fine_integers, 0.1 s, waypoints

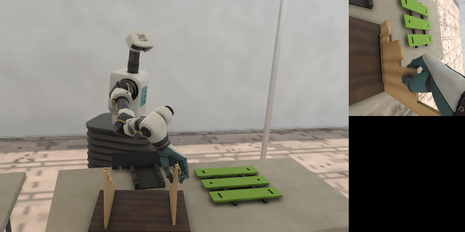R 460 -674 180, 21 -35 -91, 44 87 -23, 12, tips 22 53 119, 20 76 126, 4 85 126, -12 48 110, -28 86 110. Base. Camera 741 -1730 746, -25 93 -28, 96 27 5
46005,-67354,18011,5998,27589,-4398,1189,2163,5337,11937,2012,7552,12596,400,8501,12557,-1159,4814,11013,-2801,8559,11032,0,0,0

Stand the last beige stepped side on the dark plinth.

45848,-67297,17611,6075,27556,-4415,0,1553,8580,9303,2123,5266,12045,398,8485,12554,-989,3628,10103,-2789,8725,10954,84,-43,10
